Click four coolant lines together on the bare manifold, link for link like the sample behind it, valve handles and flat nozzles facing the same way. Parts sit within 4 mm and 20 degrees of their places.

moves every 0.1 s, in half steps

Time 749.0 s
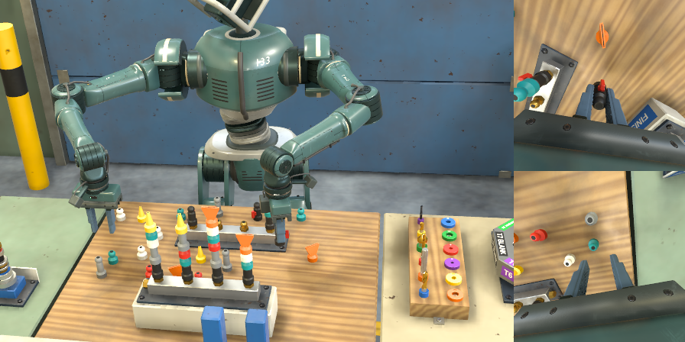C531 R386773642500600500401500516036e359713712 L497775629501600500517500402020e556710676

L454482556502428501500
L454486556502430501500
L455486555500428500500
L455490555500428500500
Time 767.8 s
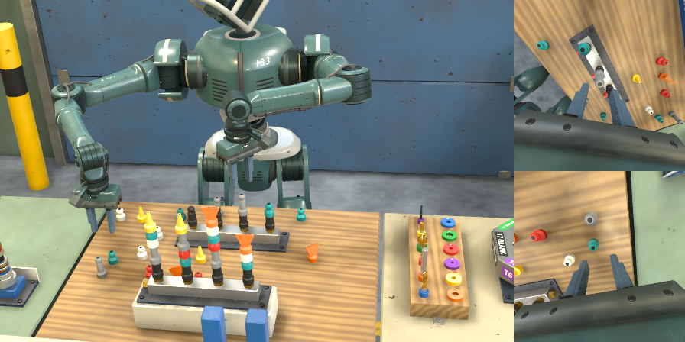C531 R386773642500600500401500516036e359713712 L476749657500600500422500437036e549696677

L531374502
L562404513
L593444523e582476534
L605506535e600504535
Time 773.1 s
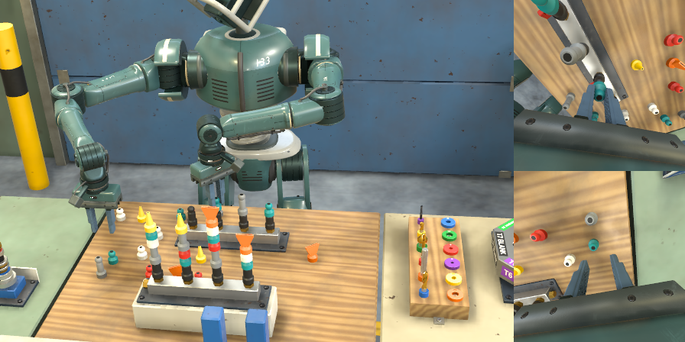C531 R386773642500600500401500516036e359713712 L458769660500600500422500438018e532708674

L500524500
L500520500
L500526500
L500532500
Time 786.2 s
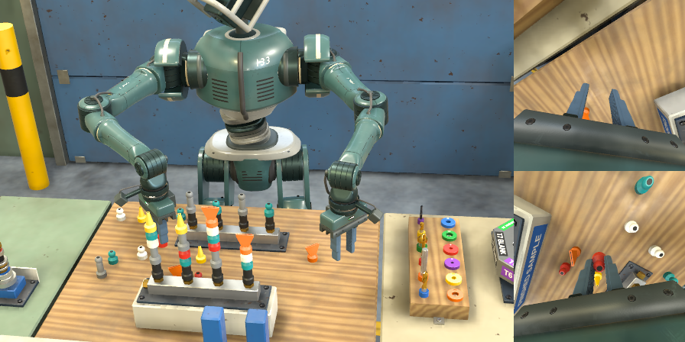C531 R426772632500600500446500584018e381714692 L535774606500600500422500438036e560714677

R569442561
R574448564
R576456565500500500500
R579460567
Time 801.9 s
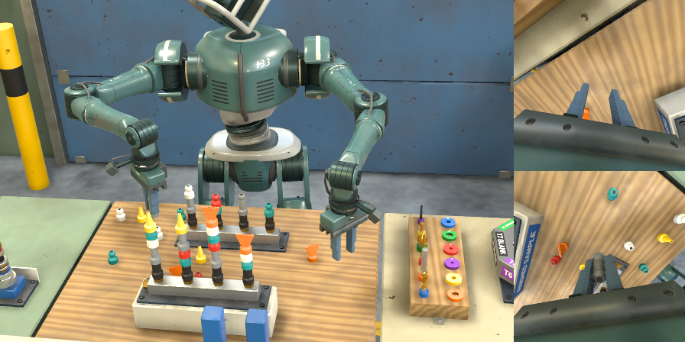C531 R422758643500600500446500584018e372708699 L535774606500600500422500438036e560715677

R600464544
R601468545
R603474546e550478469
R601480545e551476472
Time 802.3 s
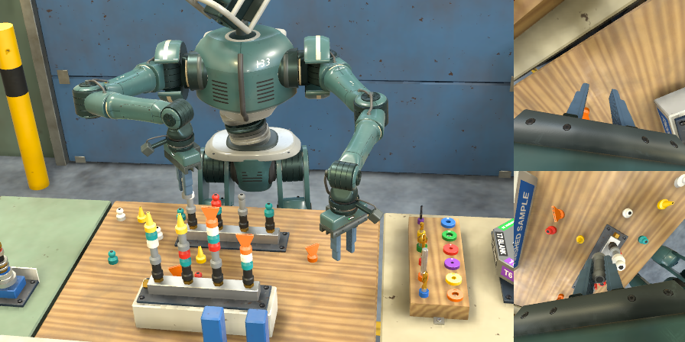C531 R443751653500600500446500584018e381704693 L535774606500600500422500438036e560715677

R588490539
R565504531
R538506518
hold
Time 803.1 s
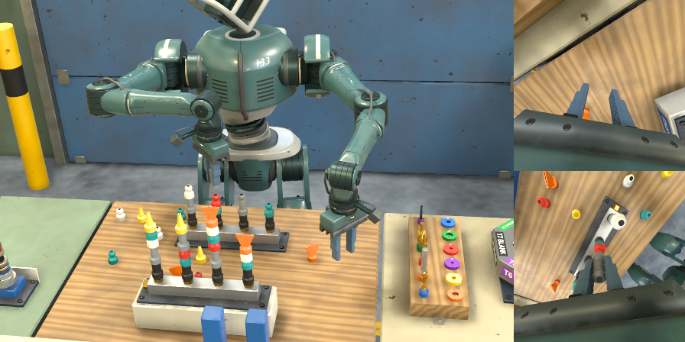C531 R458751659500600500446500584018e389702689 L535774606500600500422500438036e560715677

R500534500
R500538500
R498532499
R499528502
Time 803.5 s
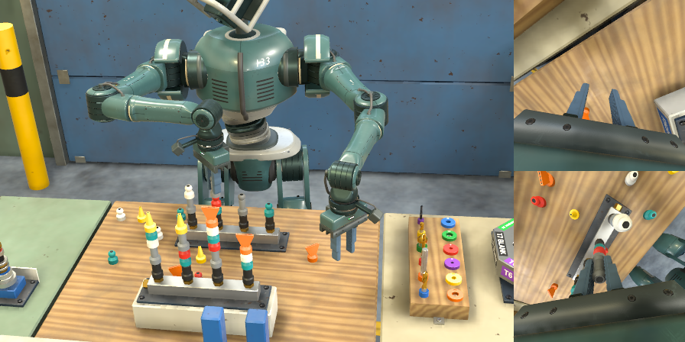C531 R458757659500600501446500584018e389706689 L535774606500600500422500438036e560715677

R500524500
R500520500
R500526500
R500530500
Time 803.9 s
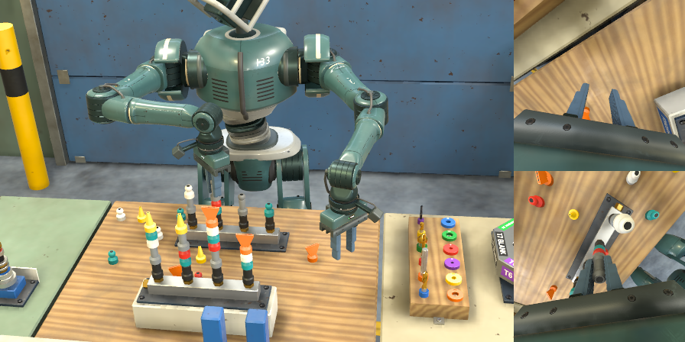C531 R458759659500600500446500584018e389707689 L535774607500600500422500438036e560715677

R500534500
hold
hold
R497516501502500501500
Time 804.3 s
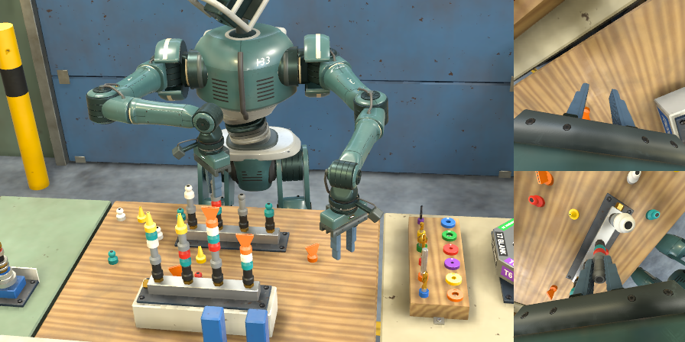C531 R458759659500600499446501584017e389707688 L535774607500600500422500438036e560715677

R497500501
R498496499
hold
R499496502
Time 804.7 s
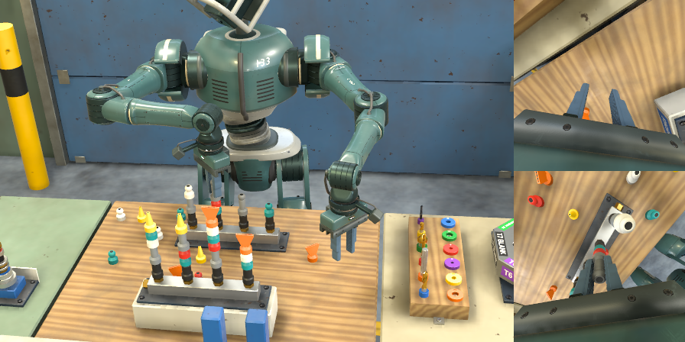C531 R458759659500600500446500584017e389707688 L535774606500600500422500438036e560715677

hold
hold
R500500500500500500500
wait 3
R500500500500500500518
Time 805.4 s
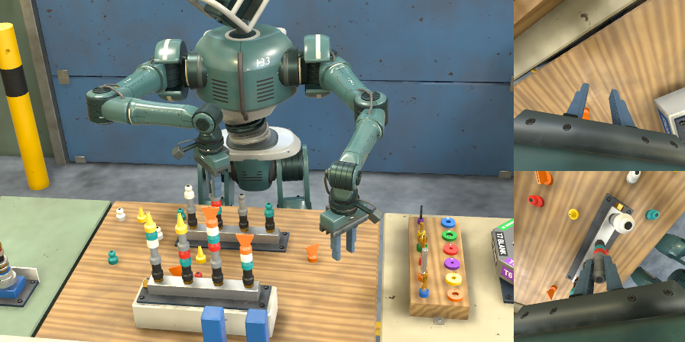C531 R458759659500600500446500584017e389707689 L535774606500600500422500438036e560715677

hold
hold
hold
R498500499
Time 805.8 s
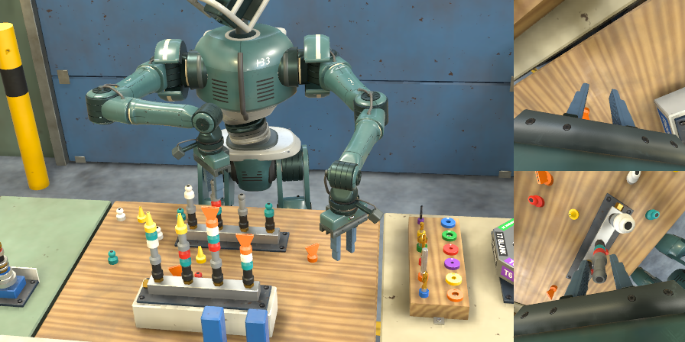C531 R458759659500600500447500584035e389707689 L535774606500600500422500438036e560715677

R485488487
R465474468502498501500
R439460453502496501500
R414452448500494500500
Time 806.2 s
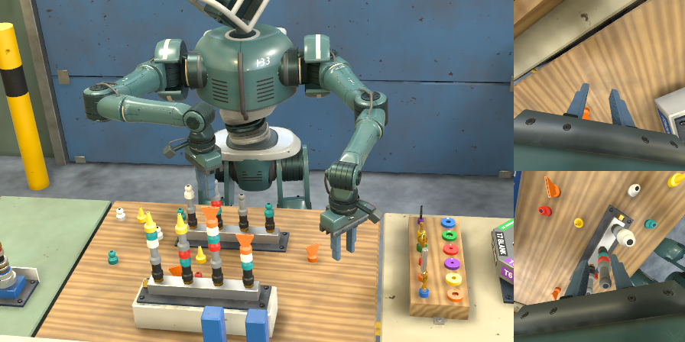C531 R451755653500600501445499584035e386705690 L535774606500600500422500438036e560715677

R394456467500494500500
R384470493500494500500
R391502525499494502500
R405538549499494502500
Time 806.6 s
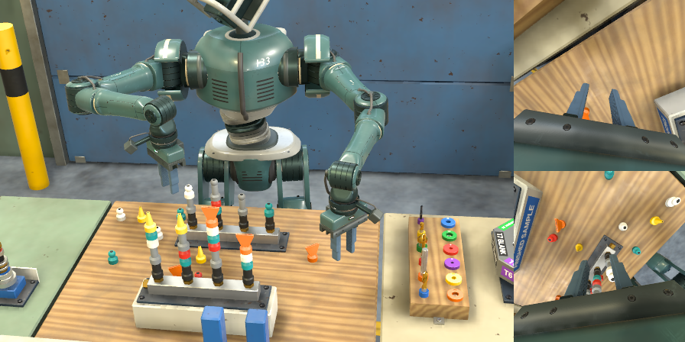C531 R428749651500600500442500581035e372704700 L535774606500600500422500438036e560715677

R429574559500492500500
R449598556
R470612545502494501500e467540537
R484620532502494501500e482540524
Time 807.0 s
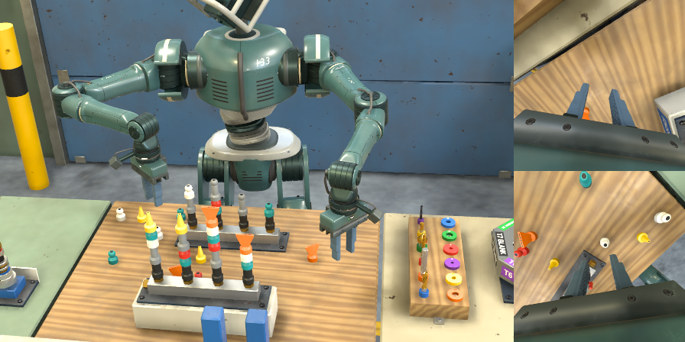C531 R416768663500600500438500578035e360713711 L535774606500600500422500438036e560715677

R492604518500494500500e490534513
R496584511500496500500
R498548503
R500518500500498500500
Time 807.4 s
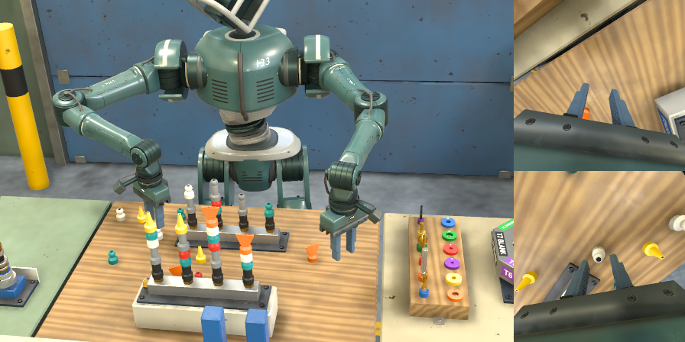C531 R415786665500600500436499576035e359719713 L535774606500600500422500438036e560715677

hold
hold
R502516501
R502532501
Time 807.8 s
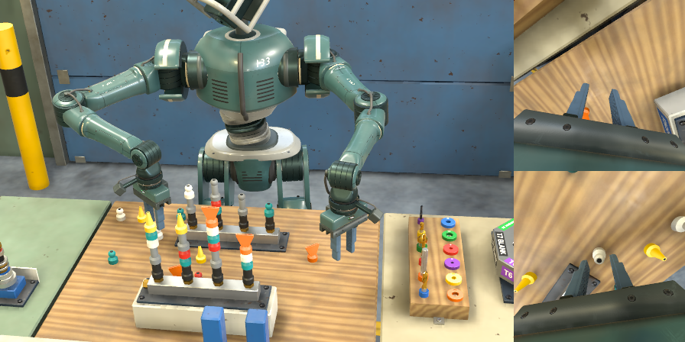C531 R415787665500600500435500576035e359719713 L535774606500600500422500438036e560715677

R502534501
R501524498
R500512500
hold
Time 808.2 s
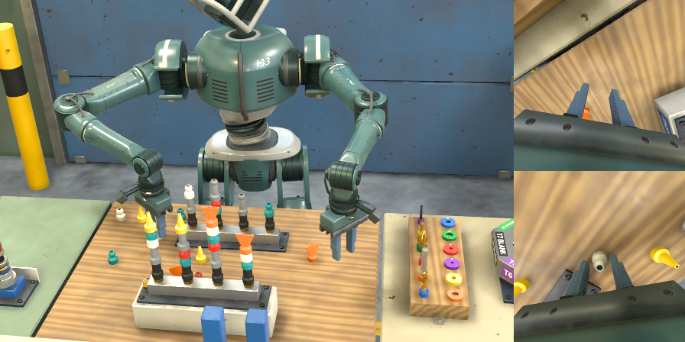C531 R416792665500600500435500576035e360721712 L535774606500600500422500438036e560715677

hold
R500500500500500500480
hold
hold
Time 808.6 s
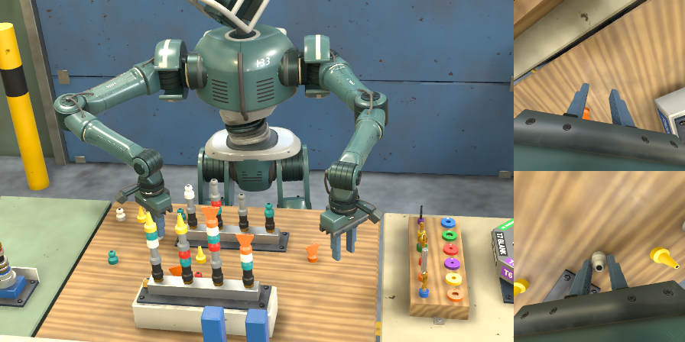C531 R416792665500600500435500576022e360722712 L535774606500600500422500438036e560715677

hold
R501496498
R503474495500502500500
R509448489500504500496
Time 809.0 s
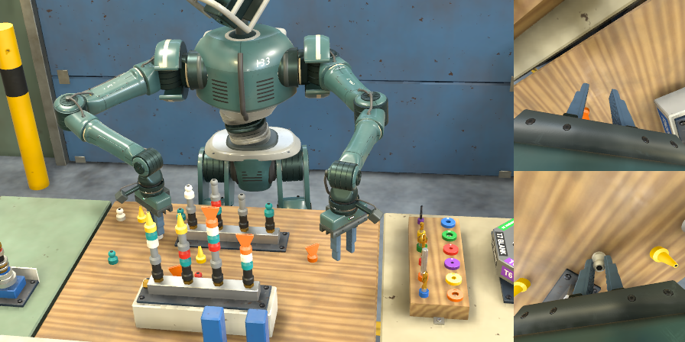C531 R416790665500600500435500576018e360721712 L535774606500600500422500438036e560715677

R523424476
R541414461500504500500
R560416452500504500500
R574428448500506500500
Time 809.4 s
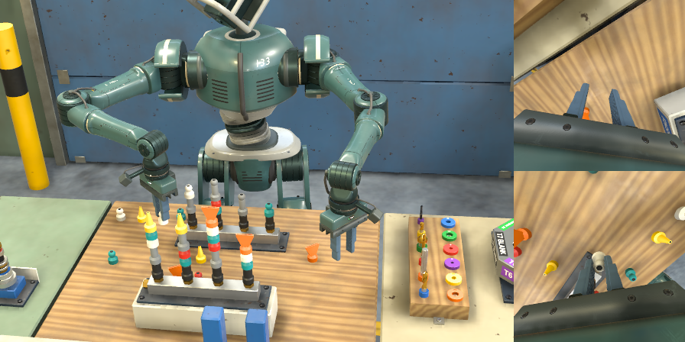C531 R424774658500600500438500578018e366715705 L535774606500600500422500438036e560715677

R585442449
R592450452500504500500e583474437
R601458461498504499500e585470445
R605464470498506499500e588476451
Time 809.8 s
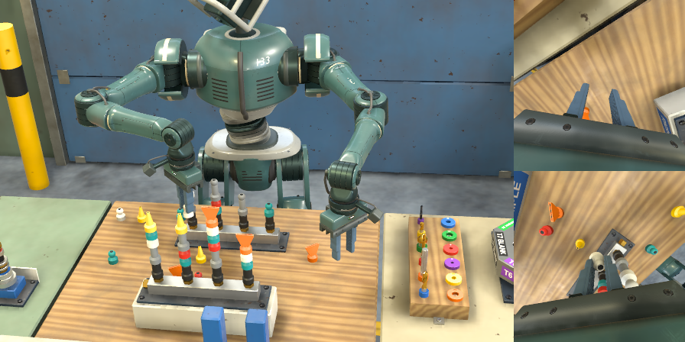C531 R443762648500600501440500580018e382709692 L535774606500600500422500438036e560715677

R609470480
R611474488500504500500
R615482501497506501500
R614484510498506499500
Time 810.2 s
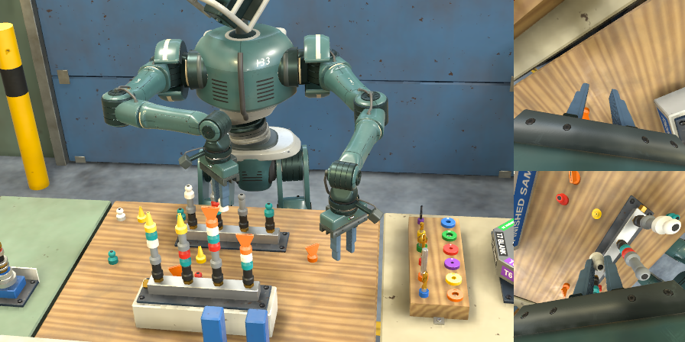C531 R466757645500600500443499582018e402707684 L535774606500600500422500438036e560715677

R613488524498504499500
R608494532500504500500
R588498535500504500500
R562500529
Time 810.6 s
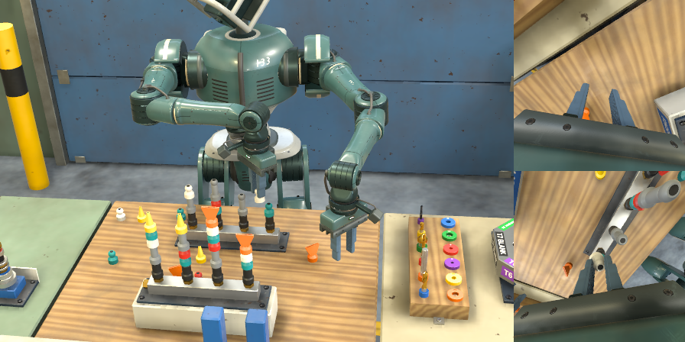C531 R488756651499600500446499584018e420705681 L535774606500600500422500438036e560715677

R534502517
hold
hold
hold
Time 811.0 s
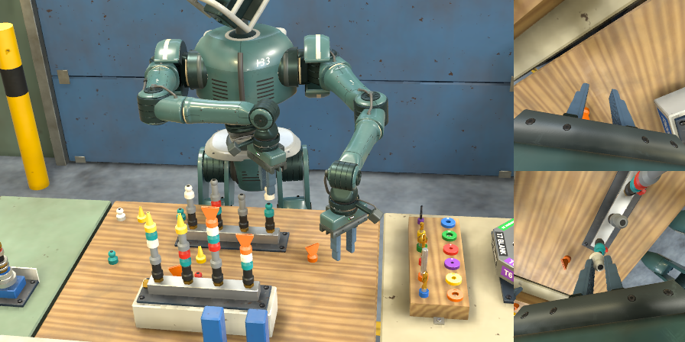C531 R492756653500600500446500584018e423705681 L535774606500600500422500438036e560715677

R497518501500500500490
R496534500
R496538500
R498532499
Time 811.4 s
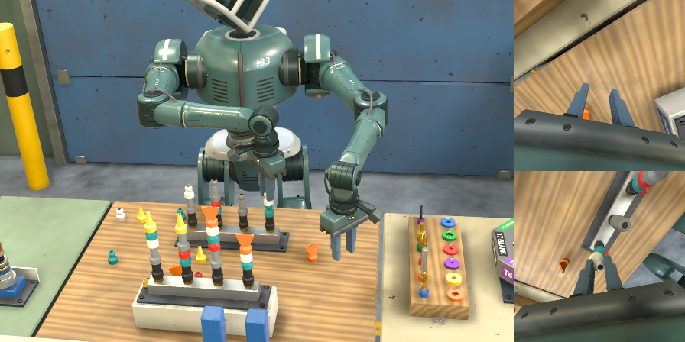C531 R492760653500600500446500584017e422708681 L535774606500600500422500438036e560715677

R498534499
R498544499
R498552499
R497556501
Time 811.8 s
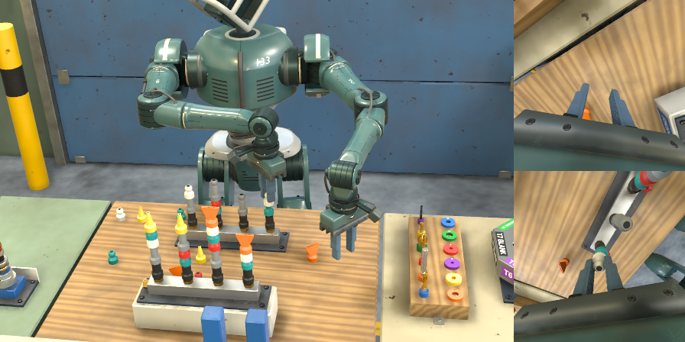C531 R492762653501600500446500584018e423709681 L535774607500600500422500438036e560715677

R495550497
R494554494
R496554491
R496552491
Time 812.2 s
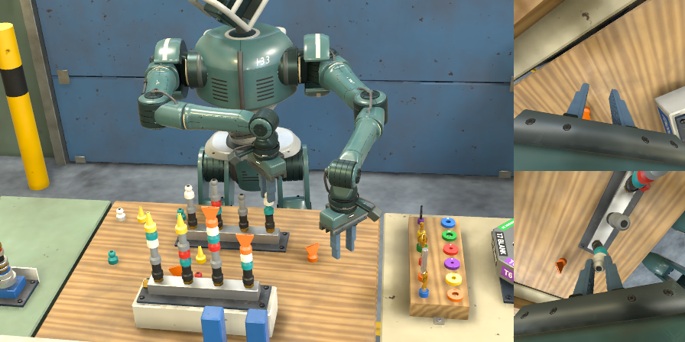C531 R492762654500600502446498584018e423709681 L535774607500600500422500438036e560715677

R494536490
R494520490
R495516488
R496516491
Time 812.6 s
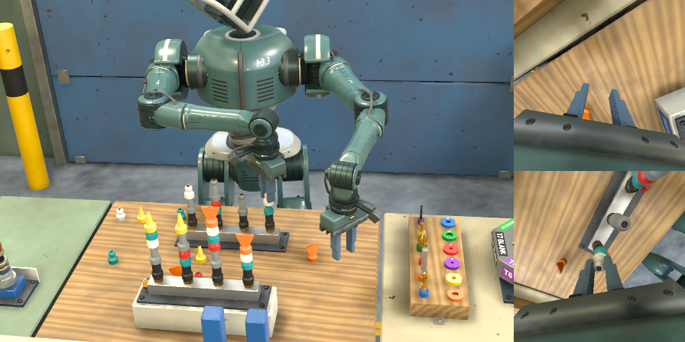C531 R492762654500600502446499584018e423709681 L535774607500600500422500438036e560715677

hold
hold
R499530495
R499542495
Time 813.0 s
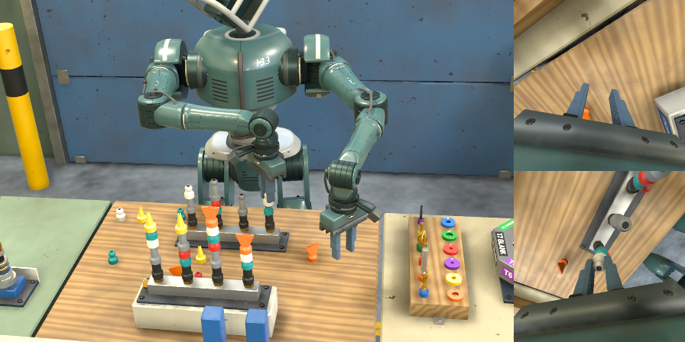C531 R492762654500600501446499584018e423709681 L535774607500600500422500438036e560715677

R498550496
R497556494
R496558491
R497560489
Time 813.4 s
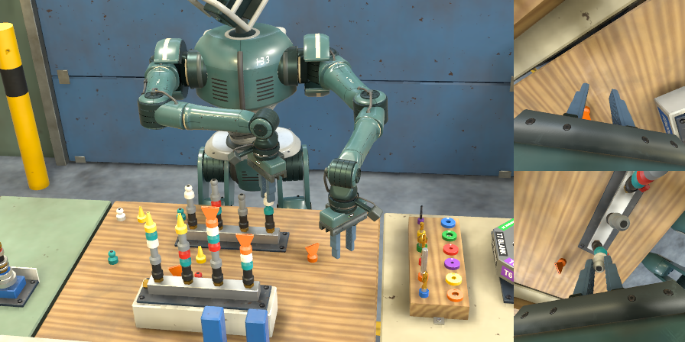C531 R492762655500600502446498584018e423709681 L535774607500600499422500438036e560715677

R497562489
R497558489
R502504492502500501500
R501504491
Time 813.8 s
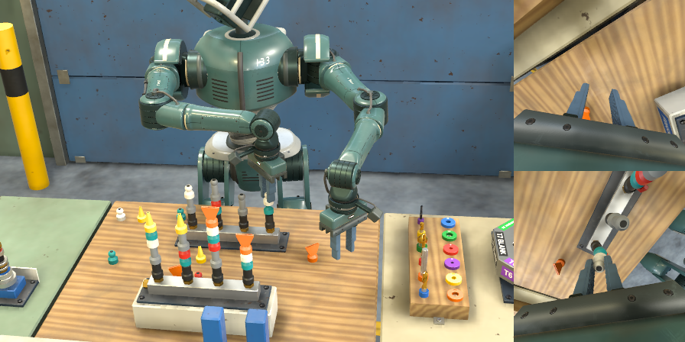C531 R492762654499600504446496584018e424709681 L535775606500600500422500438036e560715677

hold
hold
R500508500498500499500 L500500500
R499514497498500499500
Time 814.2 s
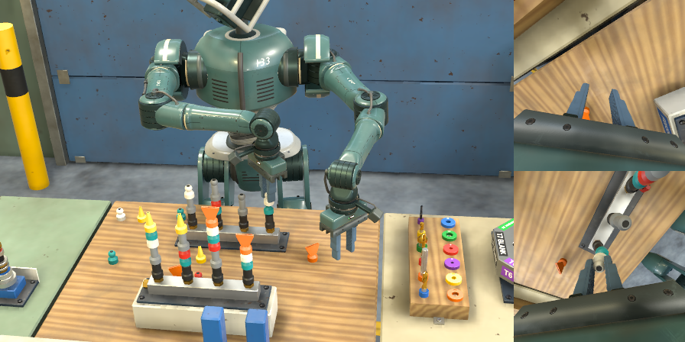C531 R492762654500600503446497584018e424709681 L535774606500600500422500438036e560715677

R498522496494500499500
R497528498494500499500
hold
hold
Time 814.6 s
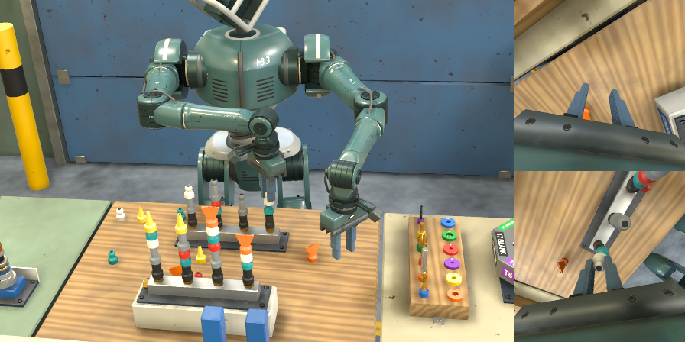C531 R492762654501600500446500584018e422709681 L535774607500600500422500438036e560715677

R498510499
R499494502496500500500
R497484510485500498500
R495478520475500495500
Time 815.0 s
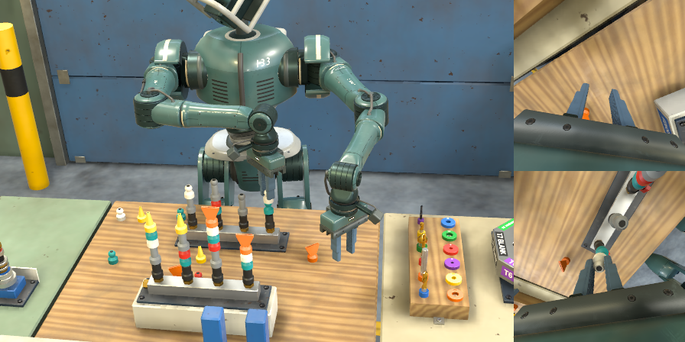C531 R492760655501600493446506584018e421707681 L535774606500600500422500438036e560715677

R494484527471500495500
R495492525473500494500
R498496515483500497500
hold
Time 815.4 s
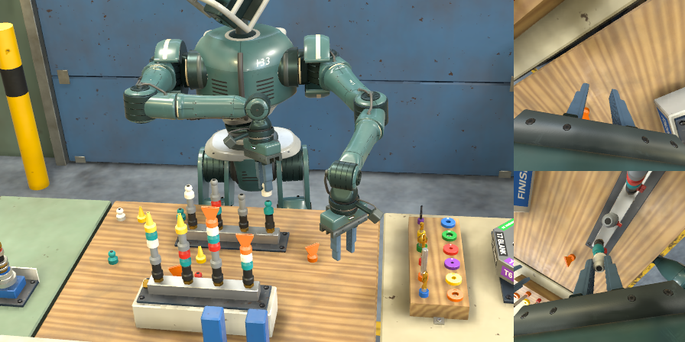C531 R491758659504597477447521582018e414704682 L535774606500600500422500438036e560715677

hold
hold
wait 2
R500512493
R500524488
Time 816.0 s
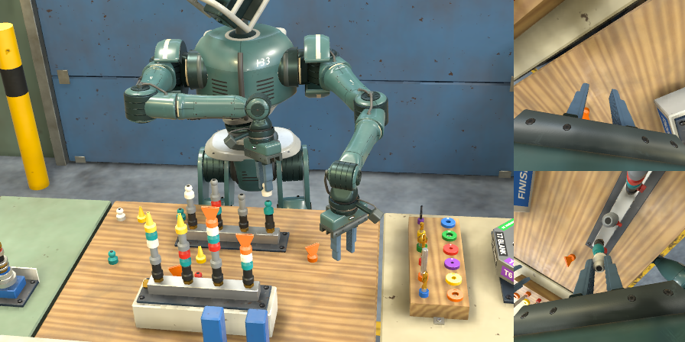C531 R491759659504597478447521582018e415704682 L535774606500600500422500438036e560715677

R500530488
R501530491
R501526494
R500524496
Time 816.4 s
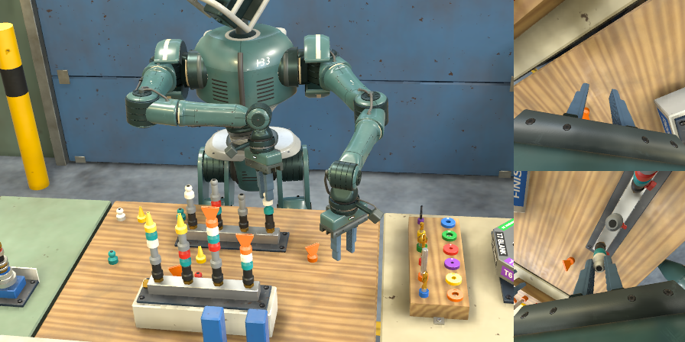C531 R491764657504597478447521582018e415707681 L535774606500600500422500438036e560715677

R500522496
R500528496
R500532496
R499536495
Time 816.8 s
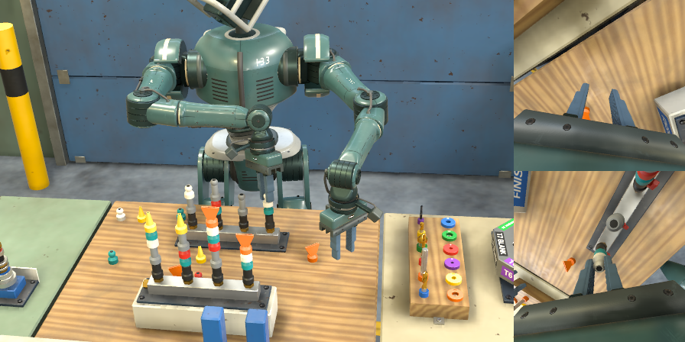C531 R492765657504597476447522582018e416708681 L535774607500600500422500438036e560715677

hold
hold
R498524499
R497514501
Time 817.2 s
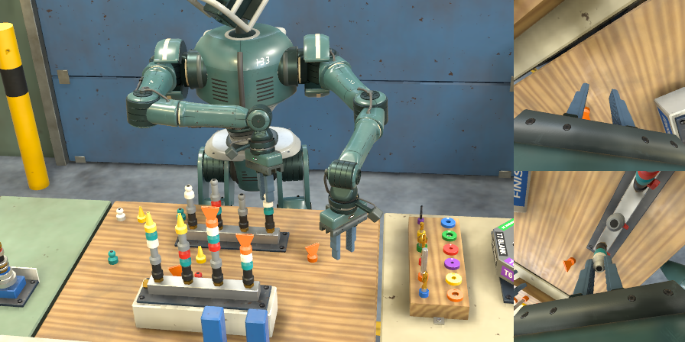C531 R492765657505597476447522582018e416708681 L535774607500600500422500438036e560715677

R497510501
hold
hold
hold
